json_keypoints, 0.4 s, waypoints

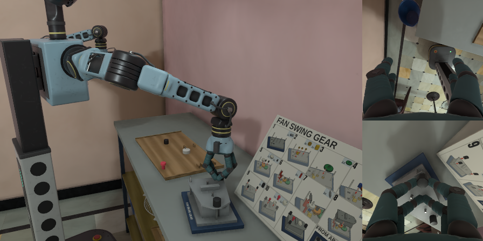R 334 -624 94, -8 -5 -100, 52 -85 0, 16, tips 19 -16 131, 19 16 131, -19 5 127, -19 -5 127. L 342 333 298, 0 0 -100, 0 -100 0, 112, tips 19 66 131, 19 -66 131, -19 -66 131, -19 66 131. Base. Camera -239 -1246 555, 54 78 -31, 82 -57 -1
{"right": {"points": [343.3, -617.7, 213.1, 324.8, -608.2, 93.6, 343.4, -638.8, 93.6], "thumb": [18.6, -15.9, 130.6], "index": [18.6, 16.1, 131.1], "middle": [-18.6, 5.1, 126.8], "ring": [-18.6, -5.1, 126.6]}, "left": {"points": [341.8, 333.2, 417.8, 341.6, 267.4, 297.8, 341.6, 399.1, 297.8], "thumb": [18.6, 66.1, 131.1], "index": [18.6, -66.0, 131.1], "middle": [-18.6, -66.0, 131.1], "ring": [-18.6, 66.1, 131.0]}, "base": [0.0, 0.0, 0.000]}

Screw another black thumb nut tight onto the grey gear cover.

{"right": {"points": [343.4, -609.5, 214.1, 340.0, -595.5, 94.5, 329.4, -613.8, 94.5], "thumb": [18.7, 6.9, 119.3], "index": [18.6, -18.9, 111.0], "middle": [-18.6, -15.4, 113.7], "ring": [-18.6, 14.9, 114.6]}, "left": {"points": [342.2, 333.5, 417.6, 341.9, 267.6, 297.7, 341.9, 399.3, 297.6]}, "base": [0.1, 0.0, 0.001]}
